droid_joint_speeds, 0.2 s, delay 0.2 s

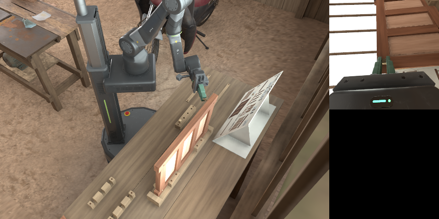R joints 37 46 122 -133 79 79, 390 -390 1085, 13 -99 -5, -6 4 -100, 12. Torso joints 534. Base. Camera 193 -1267 2072, 1 63 -77, 100 -4 -1

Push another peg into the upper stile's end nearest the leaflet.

[0.02, 0.00, -0.10, -0.02, -0.12, -0.10, 1.00, 0.000, 0.000, 0.000, 0.00]
